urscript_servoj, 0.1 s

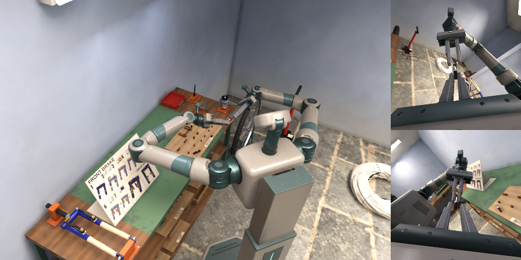R joints 84 47 -87 92 -15 74 -38, 530 -95 300, -47 86 -18, 62 18 -76, 25. L joints 80 45 -81 118 -48 33 4, 502 -35 291, -11 -95 -30, -62 -17 77, 11. Torso joints 741. Base. Camera -812 804 1568, 68 -33 -66, -39 -92 6
servoj([1.4632, 0.8220, -1.5251, 1.6016, -0.2609, 1.2890, -0.6642]) # right
rq_move(205) # right
servoj([1.3945, 0.7840, -1.4124, 2.0549, -0.8451, 0.5785, 0.0656]) # left
rq_move(233) # left
set_torso([0.741])
set_base([0.000, 0.000, 0.0000])

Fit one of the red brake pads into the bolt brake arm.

servoj([1.4616, 0.8193, -1.5261, 1.6166, -0.2632, 1.2698, -0.6615]) # right
rq_move(240) # left
set_base([0.000, 0.000, -0.0006])
